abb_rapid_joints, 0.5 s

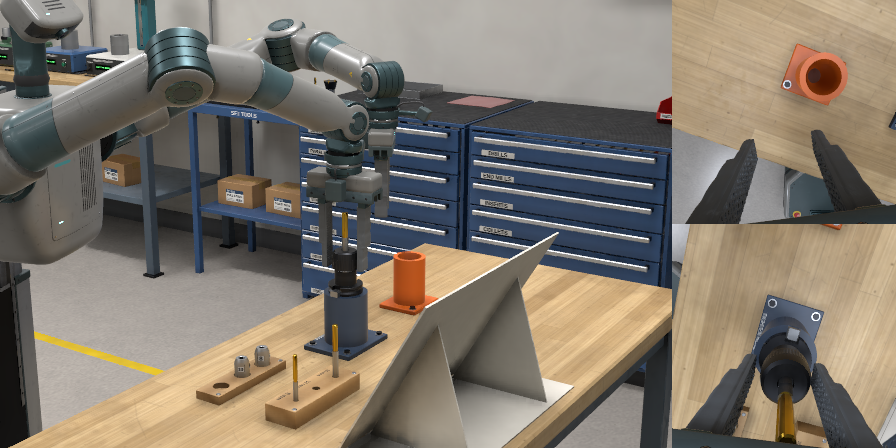R joints 120 2 -128 79 -50 65 157, 651 23 161, 0 0 -100, 98 -18 0, 58. L joints 116 42 -116 91 -71 82 -127, 651 304 188, 0 0 -100, 18 -98 0, 58. Torso joints 713. Camera 1177 -1826 792, -27 92 -28, 96 28 -1
T_ROB_R: MoveAbsJ [119.8,2.0,-128.3,78.6,-49.7,65.2,157.1], vmax, fine, tool0;
T_ROB_R: g_MoveTo 58.3;
T_ROB_L: MoveAbsJ [116.4,42.4,-116.4,90.8,-70.8,82.0,-127.0], vmax, fine, tool0;
T_ROB_L: g_MoveTo 57.8;
Set_torso [712.7];

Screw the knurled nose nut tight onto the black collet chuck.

T_ROB_R: MoveAbsJ [116.6,4.0,-122.5,78.3,-55.8,69.3,122.5], vmax, fine, tool0;
